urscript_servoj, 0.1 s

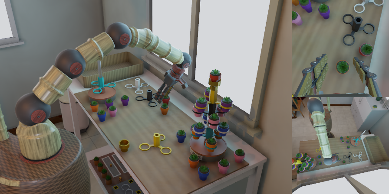R joints 17 50 12 62 28 66 -119, 759 -96 123, 0 44 -90, 100 -3 -1, 67. Torso joints 237. Base. Camera -475 -963 992, 68 54 -50, 62 -79 -2
servoj([0.2913, 0.8735, 0.2127, 1.0893, 0.4836, 1.1439, -2.0711])
rq_move(125)
set_torso([0.237])
set_base([0.000, 0.000, 0.0000])

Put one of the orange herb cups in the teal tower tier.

servoj([0.3142, 0.9081, 0.2082, 1.0569, 0.4813, 1.1485, -2.0940])
set_base([0.000, 0.000, -0.0002])
